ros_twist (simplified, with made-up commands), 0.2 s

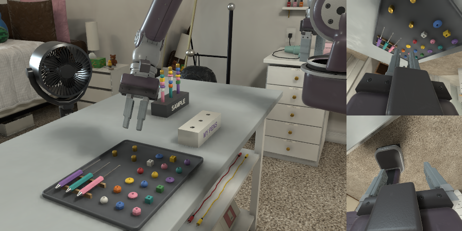R 313 -270 997, 0 0 -100, 0 -100 0, 94. L 466 369 893, -21 46 -86, -76 -63 -15, 23. Base. Camera -163 826 1206, 68 -65 -35, -69 -72 -1

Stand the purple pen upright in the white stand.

right_twist: {linear: {x: 0.000, y: 0.002, z: 0.000}, angular: {x: 0.00, y: 0.00, z: 0.00}}
right_gripper: {position: 0.094}
left_twist: {linear: {x: 0.038, y: 0.217, z: -0.074}, angular: {x: 0.25, y: 0.23, z: -0.52}}
left_gripper: {position: 0.023}
cmd_vel: {linear: {x: 0.000, y: 0.000}, angular: {z: 0.00}}
